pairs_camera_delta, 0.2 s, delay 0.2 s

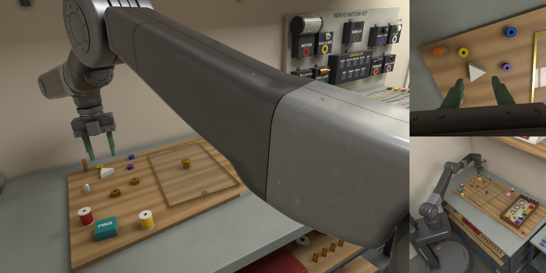R -315 54 728, 9 92 38, 95 -19 26, 51. Base. Camera 381, -9 -92 -38

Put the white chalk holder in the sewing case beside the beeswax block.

position x=+5 y=+36 z=+14 rotation rx=+0.0 ry=+0.5 rz=+0.1 | base forward=+0 left=+0 turn_left=+0.0
